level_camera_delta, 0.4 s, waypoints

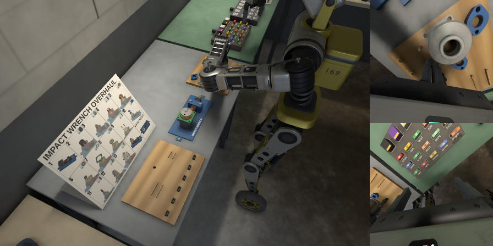R 375 722 1320, 0 100 0, 81 0 58, 110. L 167 876 992, 0 100 0, -36 0 93, 5. Base. Camera 911, 0 79 62, 100 0 0

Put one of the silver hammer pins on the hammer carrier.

R500500500500499500500 L499458498500500500495 B500500500
